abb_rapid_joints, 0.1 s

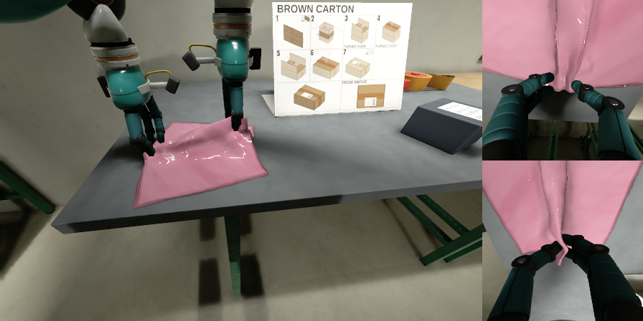R joints 99 32 -94 74 98 -71 60, 521 -39 64, 0 0 -100, 100 2 0, 0, tips 0 -8 145, 12 4 146, -12 4 146. L joints 72 40 -61 82 71 -89 55, 517 142 28, 0 1 -100, -100 -2 0, 26, tips 0 22 146, 12 -21 147, -12 -21 147. Torso joints 475. Base. Head -7 40. Camera 192 -10 236, 76 -9 -65, -12 -99 0
T_ROB_R: MoveAbsJ [99.1,31.7,-94.2,74.4,98.3,-70.5,60.3], vmax, fine, tool0;
T_ROB_R: g_MoveTo 0.0;
T_ROB_R: Set_thumb [0.0,-7.7,144.6];
T_ROB_R: Set_index [11.5,3.5,146.0];
T_ROB_R: Set_middle [-11.5,4.5,145.8];
T_ROB_L: MoveAbsJ [71.8,40.4,-61.0,82.4,71.4,-88.7,54.8], vmax, fine, tool0;
T_ROB_L: g_MoveTo 26.1;
T_ROB_L: Set_thumb [0.0,22.1,145.7];
T_ROB_L: Set_index [11.5,-20.9,147.1];
T_ROB_L: Set_middle [-11.5,-21.3,146.9];
Set_torso [474.6];
Set_base [0.0,0.0,0.0];
Set_head [-7.1,40.4];

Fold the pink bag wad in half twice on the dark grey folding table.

T_ROB_R: Set_thumb [0.0,16.5,130.2];
T_ROB_R: Set_index [11.5,-15.5,135.6];
T_ROB_R: Set_middle [-11.5,-15.0,135.4];
T_ROB_L: MoveAbsJ [71.9,40.5,-61.0,82.8,71.4,-88.8,54.6], vmax, fine, tool0;
T_ROB_L: g_MoveTo 19.4;
T_ROB_L: Set_thumb [0.0,19.2,145.7];
T_ROB_L: Set_index [11.5,-16.9,147.1];
T_ROB_L: Set_middle [-11.5,-18.3,146.9];
Set_base [0.1,-0.2,0.0];
Set_head [-7.0,40.3];
